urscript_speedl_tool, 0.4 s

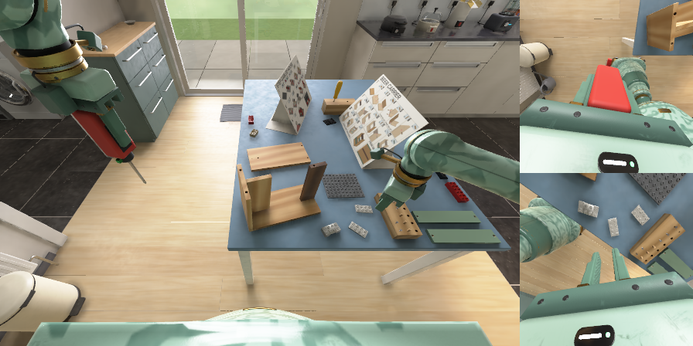R 350 483 291, 0 100 0, 65 0 76, 22. L -283 241 291, -2 100 1, 97 2 -23, 42. Base. Head 0 50. Camera 709, 0 77 64, 100 0 0

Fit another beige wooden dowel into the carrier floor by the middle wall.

speedl(in_tool([-0.151, 0.133, 0.108, 0.01, 0.01, 0.50]), a=5) # right
rq_move(204) # right
speedl(in_tool([0.000, 0.000, 0.000, 0.00, 0.00, 0.00]), a=5) # left
rq_move(181) # left
set_base([0.000, 0.000, 0.000])
set_head([0.00, 0.00])
